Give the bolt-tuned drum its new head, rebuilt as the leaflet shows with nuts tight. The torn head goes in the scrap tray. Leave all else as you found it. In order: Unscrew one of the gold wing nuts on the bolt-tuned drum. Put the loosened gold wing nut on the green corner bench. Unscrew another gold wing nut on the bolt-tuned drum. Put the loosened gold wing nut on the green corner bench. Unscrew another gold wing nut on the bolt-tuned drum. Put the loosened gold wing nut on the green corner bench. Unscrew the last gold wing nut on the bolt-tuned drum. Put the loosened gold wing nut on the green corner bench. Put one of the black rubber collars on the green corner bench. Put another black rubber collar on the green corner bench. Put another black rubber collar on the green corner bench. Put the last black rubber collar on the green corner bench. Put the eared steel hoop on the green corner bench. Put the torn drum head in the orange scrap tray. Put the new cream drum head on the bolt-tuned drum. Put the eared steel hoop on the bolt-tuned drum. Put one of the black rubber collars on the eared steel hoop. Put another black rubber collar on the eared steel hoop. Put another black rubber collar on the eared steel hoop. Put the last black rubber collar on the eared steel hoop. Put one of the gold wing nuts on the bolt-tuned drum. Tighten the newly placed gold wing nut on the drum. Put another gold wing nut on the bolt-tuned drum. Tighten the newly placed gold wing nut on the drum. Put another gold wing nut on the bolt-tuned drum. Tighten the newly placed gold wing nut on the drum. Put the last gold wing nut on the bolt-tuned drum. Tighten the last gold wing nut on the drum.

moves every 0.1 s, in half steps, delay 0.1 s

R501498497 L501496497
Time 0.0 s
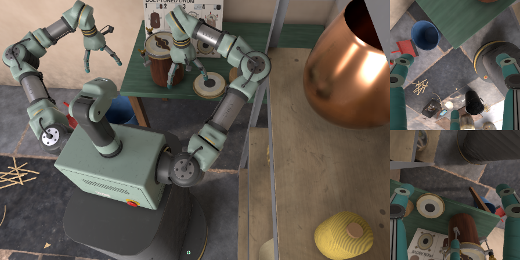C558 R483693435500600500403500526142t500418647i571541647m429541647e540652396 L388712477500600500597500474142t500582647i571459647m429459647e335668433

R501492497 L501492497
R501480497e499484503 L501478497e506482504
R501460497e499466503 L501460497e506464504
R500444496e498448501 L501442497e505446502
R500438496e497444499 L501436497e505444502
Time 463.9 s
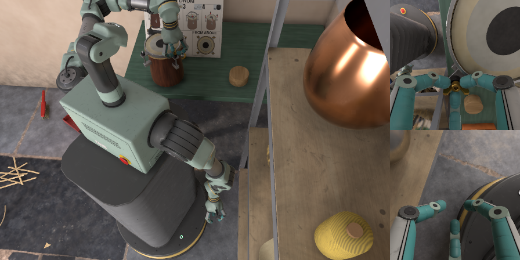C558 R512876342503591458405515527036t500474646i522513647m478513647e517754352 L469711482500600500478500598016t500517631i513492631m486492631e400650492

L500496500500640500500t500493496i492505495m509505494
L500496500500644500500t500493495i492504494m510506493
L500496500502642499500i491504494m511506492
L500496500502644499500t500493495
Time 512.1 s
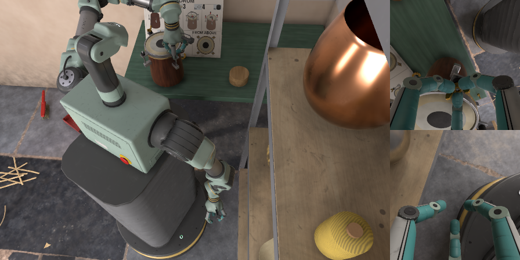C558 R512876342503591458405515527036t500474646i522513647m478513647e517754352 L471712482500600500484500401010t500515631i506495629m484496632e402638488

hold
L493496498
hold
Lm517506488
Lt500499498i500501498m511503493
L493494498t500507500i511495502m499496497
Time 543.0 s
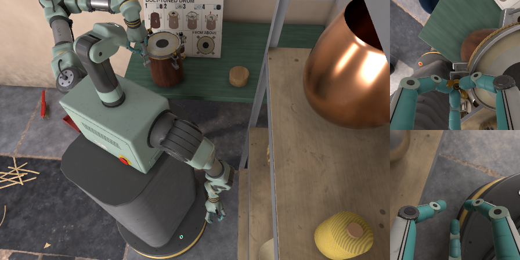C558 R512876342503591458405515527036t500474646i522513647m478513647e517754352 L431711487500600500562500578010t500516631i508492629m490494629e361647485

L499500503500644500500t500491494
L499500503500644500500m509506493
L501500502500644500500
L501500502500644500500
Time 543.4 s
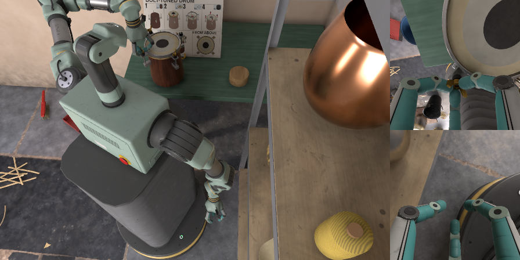C558 R512876342503591458405515527036t500474646i522513647m478513647e517754352 L431711488500600500600500503009t500516632i508492629m490494629e361644485

L503500501500642500500e508482497
L503500501500642500500
L503500501500642500500
L504500499500644500500
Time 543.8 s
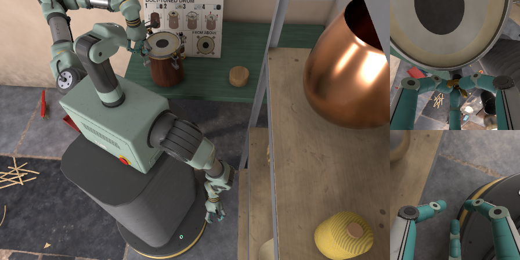C558 R512876342503591458405515527036t500474646i522513647m478513647e518754352 L431711488500600500568500426009t500516632i508492629m490494629e362642484

L504500499500644500500
L504500499500644500500
L503500497500644500500
L503500497502636499500e508484497
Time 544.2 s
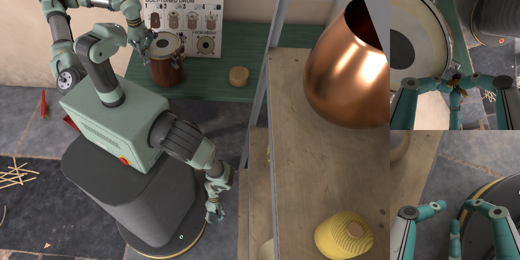C558 R512876342503591458405515527036t500474646i522513647m478513647e518754352 L432711489500600500488500401009t500516632i508492629m490494629e363640484

L503500497502596499500
hold
L499500498500514500500
Li494508495m510506492
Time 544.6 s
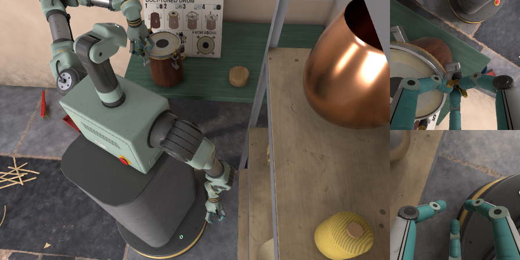C558 R512876342503591458405515527036t500474646i522513647m478513647e517754352 L433711488500600500439500421009t500516632i508492629m490494629e364638483

hold
Lt500493496i496506497m508505495
L499500496500496500500t500497499i498502499m503502499
L498500494500494500500t500501500i501500500m499500500
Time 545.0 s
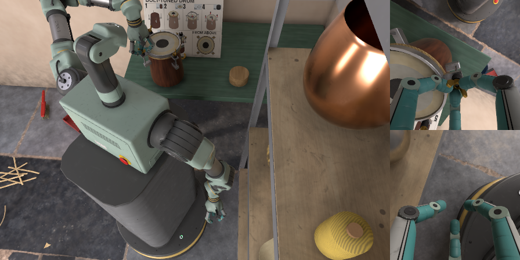C558 R512876342503591458405515527036t500474646i522513647m478513647e517754352 L433711488500600500439500421009t500516632i508492630m490494629e364638483

L497500492500492500500t500502500i502499500m498499500
L495500493500482500500t500504500i503499500m497498500
L495498493500446500500t500505500i505498500m496498500
L498498494500406500500t500511500i516494502m488493502
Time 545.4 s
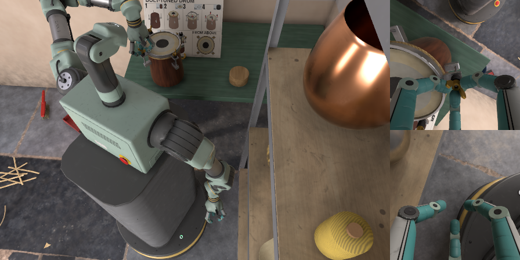C558 R512876342503591458405515527036t500474646i522513647m478513647e517754352 L432712488500600500449500414016t500520632i510490629m487493629e363638483

L500498496500378500500t500510501i520493503m488493503
L501498497500368500500i516495503m490494503
L499498498500364500500i506498502m494497502
L499496498500364500500i500500501
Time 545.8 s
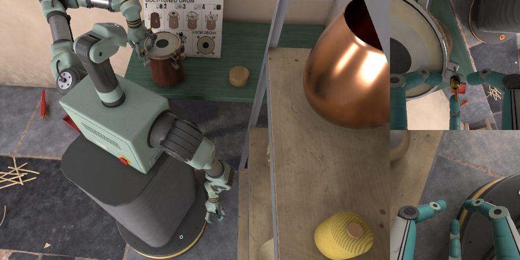C558 R512876342503591458405515527036t500474646i522513647m478513647e517754352 L432712488500600500522500402044t500530633i528484632m476486632e363641484

L499498498500364500500i498501500e501508504
L499496498500364500500
L499498498500364500500
L501498497500364500500
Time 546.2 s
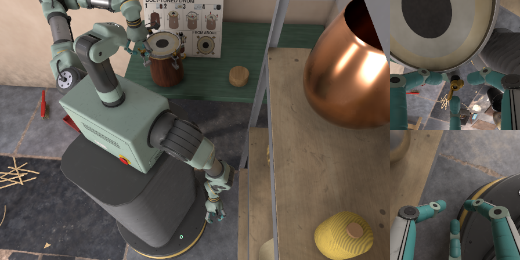C558 R512876342503591458405515527036t500474646i522513647m478513647e517754352 L432711488500600500586500450044t500530633i526485633m474485633e362643485

L499498496500366500500
L501496497501366502500
L499496498501366502500
L499498498500364500500e503510503
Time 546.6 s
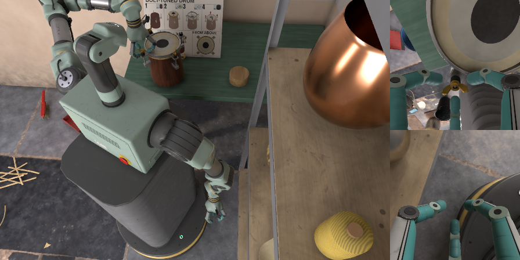C558 R512876342503591458405515527036t500474646i522513647m478513647e517754352 L432712488500600500596500528043t500530633i526485633m474485633e362646485

L499498496500364500500
L499498496502364499500
L501496497500364500500
L501498497500364500500
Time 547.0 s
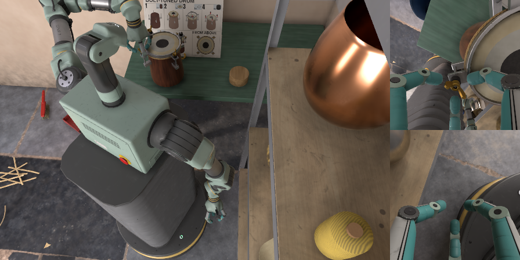C558 R512876342503591458405515527036t500474646i522513647m478513647e517754352 L432712488500600500545500589043t500530633i526485633m474485633e362648486

L501498497500364500500
L499498498500366500500
L499496498500366500500e503512503
L499498498500372500500
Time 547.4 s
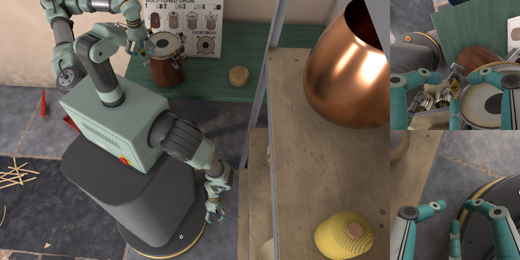C558 R512876342503591458405515527036t500474646i522513647m478513647e517754352 L432712488500600500466500594043t500530633i526485633m474485633e362651486

L499498498500410500500
L501498497500454500500
hold
hold
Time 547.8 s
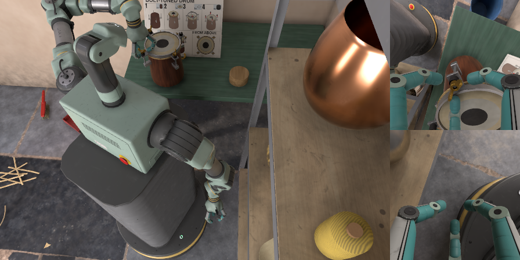C558 R512876342503591458405515527036t500474646i522513647m478513647e517754352 L432712488500600500432500573043t500530633i526485633m474485633e362652487

hold
Lt500495500i497502500m504502500
L501496497t500487500i490506500m511506500
L501496497500498500500i490506500
L501496497500506500500t500490500i490506500m511506500
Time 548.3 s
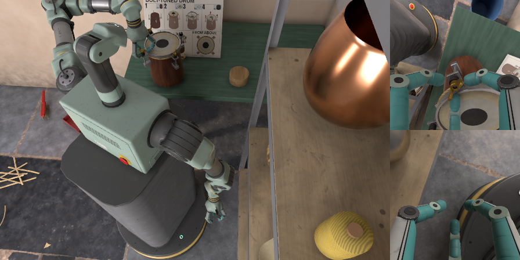C558 R512876342503591458405515527036t500474646i522513647m478513647e517754352 L432712488500600500432500573025t500519633i519489633m482490633e362652487

L501498497501544502500t500502499i498501499m502501499
L500498496501590502500t500499497i494503496m506503496
L500498496500624500500t500494495i490506493m511506492
L500498494500636500500t500491496i489507493m513506492
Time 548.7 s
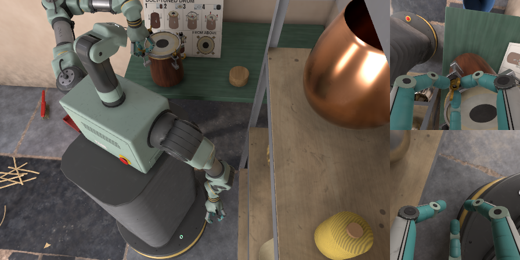C558 R512876342503591458405515527036t500474646i522513647m478513647e517754352 L432712488499600500467500594014t500516630i513492630m487494631e362651487

L498496494500638500500t500493497i490506494m512505493e503480497
L498496494500638500500t500494497i489506492m512505491
L499496496500636500500
L497498497500636500500t500492496i487507491m514505490
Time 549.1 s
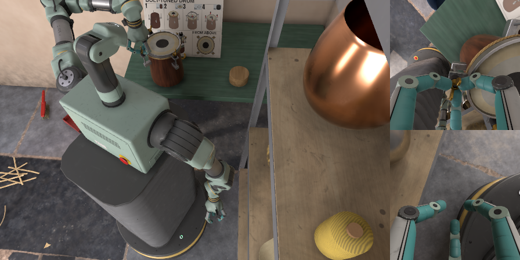C558 R512876342503591458405515527036t500474646i522513647m478513647e517754352 L432712487499600500547500588011t500514630i512493630m488495631e363648486

L497498497500638500500
L497498497500638500500
L497498497500638500500e502482495
L497498497500638500500
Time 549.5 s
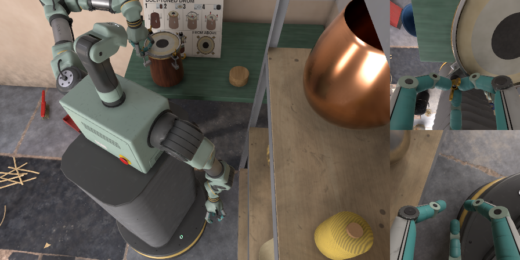C558 R512876342503591458405515527036t500474646i522513647m478513647e517754352 L432712487500600500597500525011t500513630i512492631m488496632e362645485

L497498497500638500500
L497498499500638500500
L497498499500636500500
L497498499500636500500
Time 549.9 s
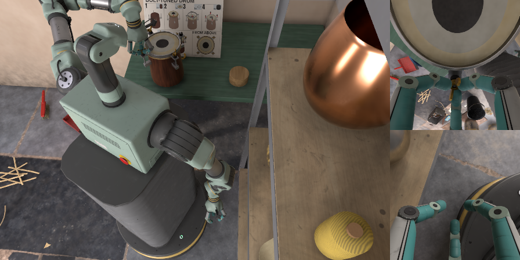C558 R512876342503591458405515527036t500474646i522513647m478513647e518754352 L432712487500600501584500445011t500513630i512492631m488496632e362643484

L499498498500636500500e503484497
L500498500500638500500
L500498500500638500500
L500498500500638500500
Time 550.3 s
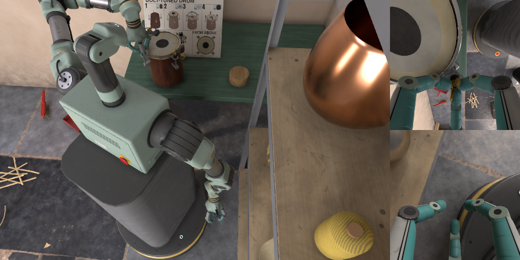C558 R512876342503591458405515527036t500474646i522513647m478513647e517754352 L432712488501600501516500401010t500513630i512492631m488496632e362640484

L500498500500638500500
L500498500500630500500t500494497m514504489
L502498499500592500500
L501498497
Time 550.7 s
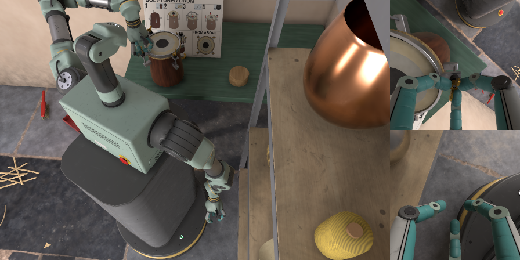C558 R512876342503591458405515527036t500474646i522513647m478513647e517754352 L432712488501600500444500417010t500513630i512492631m488495632e362639483

Lt500497499i492507495m511502493
Lt500496498i491507494m512502491
Lt500497499i492506495m511501493
Lt500498499i494505497m508502495
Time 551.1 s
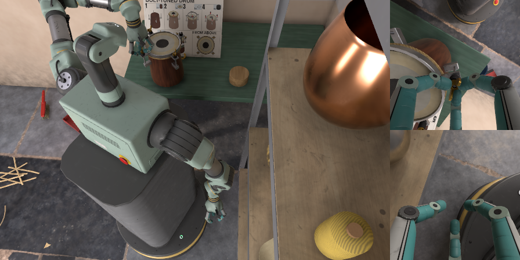C558 R512876342503591458405515527036t500474646i522513647m478513647e517754352 L432712488501600500439500420010t500513630i512493631m489495632e362639483

Lt500499500i498502499m503500498
L500498496501496502500t500501500i501500500m499500500
L500498496501494502500t500502500i502499500m498499500
L502498495500484500500t500504500i503498500m497498500
L500498496500446500500t500505500i503498500m496497500
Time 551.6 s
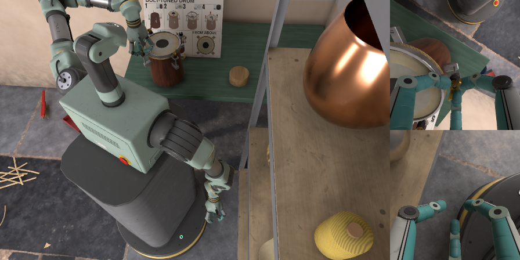C558 R512876342503591458405515527036t500474646i522513647m478513647e517754352 L432712488500600500442500418015t500515631i514492631m486495632e363639484

L500498496500404500500t500513501i511494500m487491500e501504502
L499498496500372500500t500516503i510494501m487491500
L501496497502362499500t500516503m491493500
L501496497502358499500t500506501
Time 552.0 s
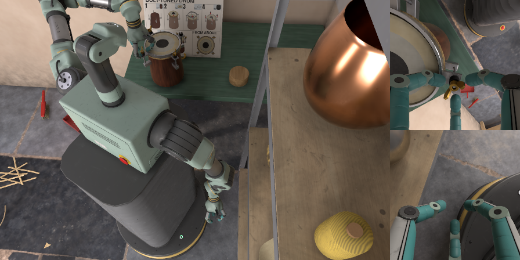C558 R512876342503591458405515527036t500474646i522513647m478513647e517754352 L432712487501600500504500400043t500532633i524486632m474486632e362640484

L501496497500358500500t500499500i502499501
L499498498500358500500t500496499e506510504
L499498498500358500500
L499498498500360500500
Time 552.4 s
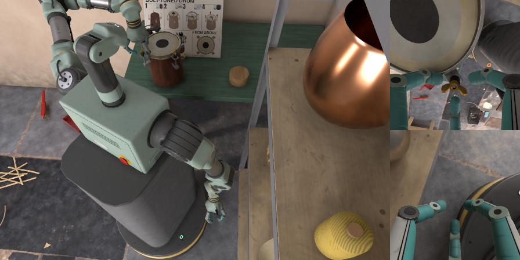C558 R512876342503591458405515527036t500474646i522513647m478513647e518754352 L432712487500600500578500438044t500531633i526485633m474485632e362642484

L501498497500360500500
L499498498500360500500
L499496498500358500500
L499498496500358500500e501510504
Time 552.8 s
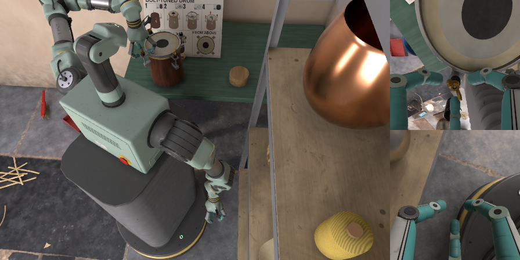C558 R512876342503591458405515527036t500474646i522513647m478513647e518754352 L432712488500600500598500517044t500530633i526485633m474485632e362645485

L500498496500358500500
L501498497501360502500
L501498497500360500500
L499496498500360500500
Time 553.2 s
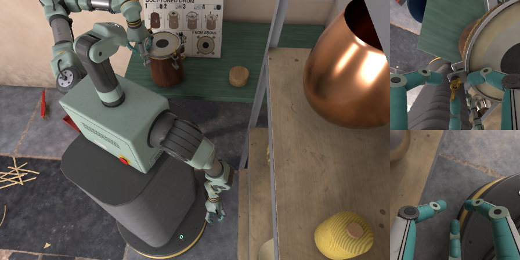C558 R512876342503591458405515527036t500474646i522513647m478513647e517754352 L432712487499600500552500586044t500530633i526485633m474485632e362647486

L499498498500358500500
L499496498500358500500
L499498498500366500500e503512503
L499498498500406500500
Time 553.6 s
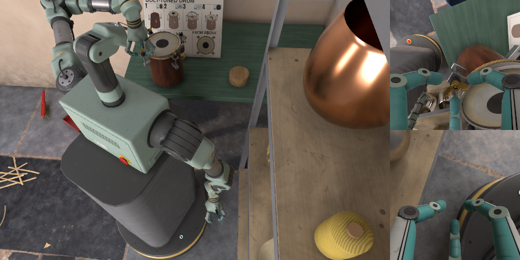C558 R512876342503591458405515527036t500474646i522513647m478513647e517754352 L432712487500600499470500595044t500530633i526485633m474485632e362651487

hold
hold
hold
hold
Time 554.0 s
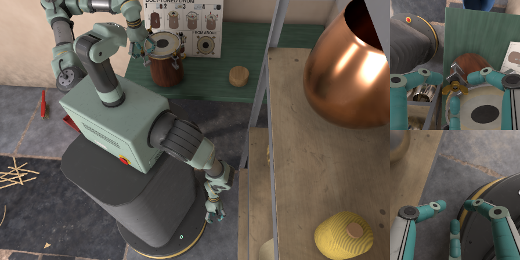C558 R512876342503591458405515527036t500474646i522513647m478513647e517754352 L432712488500600499451500587044t500530633i526485633m474485632e362651486

L499496496t500494500i493504500m507504501
Lt500490500i490506500m510506501
L498494494t500487500i489506500m510506500
Lt500490500i490506500m510506500
Lt500492500i495503500m505503500
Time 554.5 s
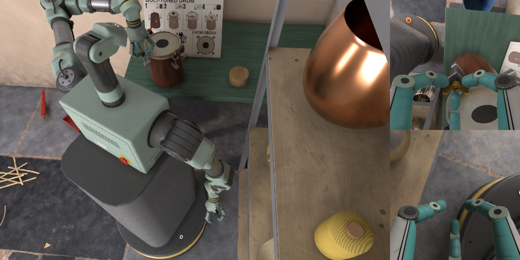C558 R512876342503591458405515527036t500474646i522513647m478513647e517754352 L432712487500600499451500587019t500518633i515491633m484491633e361651486

L501498497500508500500t500499500i496502500m505503500
L499498498500542500500t500498500m501500500
L500498500500584500500t500496496i491505493m509505493
L500498500500614500500t500490492i484509487m516509487
